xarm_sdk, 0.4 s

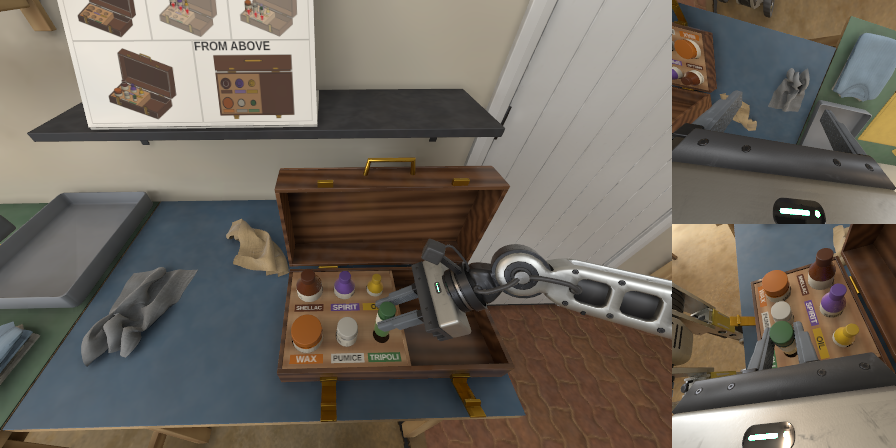R 325 -84 136, 2 76 -65, 100 -2 0, 28. L 292 385 382, 0 0 -100, -3 100 0, 110. Base. Head 0 45. Camera 121 0 559, 71 0 -71, 0 -100 0
right.set_servo_cartesian([325.5, -83.8, 136.0, 179.8, -49.2, 89.0])
right.set_gripper_position(213)
left.set_servo_cartesian([291.5, 385.4, 382.1, -179.8, 0.0, -178.5])
left.set_gripper_position(850)
base.move(0.0, 0.0, 0.0)
head.move(0.0, 45.1)

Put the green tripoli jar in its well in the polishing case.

right.set_servo_cartesian([325.1, -84.6, 124.5, 179.8, -49.1, 88.9])
right.set_gripper_position(176)
left.set_servo_cartesian([291.4, 385.4, 382.0, -179.8, 0.0, -178.5])
base.move(-0.1, 0.0, 0.0)
head.move(0.1, 45.0)
